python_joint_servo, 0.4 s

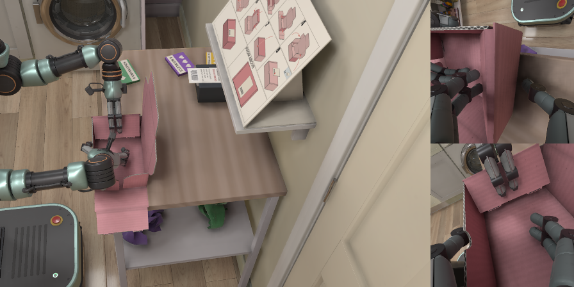R joints -8 -8 106 46 -93 26, 380 -14 838, 6 80 -59, 93 -26 -26, 83, tips 0 -51 145, 12 49 147, -12 50 146. L joints 2 -7 106 25 -107 -83, 413 84 836, -1 -52 -85, 2 85 -52, 60, tips 0 38 145, 12 -41 147, -12 -36 147. Torso joints 734. Base. Camera 421 -941 1967, 20 62 -76, 98 -19 10
right.servo_j([-0.147, -0.132, 1.846, 0.807, -1.619, 0.451])
right.gripper.move(0.083)
right.move_thumb(0.000, -0.051, 0.145)
right.move_index(0.012, 0.049, 0.147)
right.move_middle(-0.012, 0.050, 0.146)
left.servo_j([0.030, -0.124, 1.853, 0.443, -1.863, -1.452])
left.gripper.move(0.060)
left.move_thumb(0.000, 0.038, 0.145)
left.move_index(0.012, -0.041, 0.147)
left.move_middle(-0.012, -0.036, 0.147)
torso.move(0.734)
base.move(0.000, 0.000, 0.000)

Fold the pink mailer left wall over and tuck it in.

right.servo_j([-0.128, -0.125, 1.790, 0.806, -1.623, 0.465])
right.gripper.move(0.092)
right.move_thumb(0.000, -0.046, 0.146)
right.move_index(0.012, 0.050, 0.147)
right.move_middle(-0.012, 0.075, 0.143)
left.servo_j([0.031, -0.166, 1.843, 0.323, -1.863, -1.478])
left.gripper.move(0.042)
left.move_thumb(0.000, 0.030, 0.145)
left.move_index(0.012, -0.031, 0.147)
left.move_middle(-0.012, -0.022, 0.146)
torso.move(0.733)
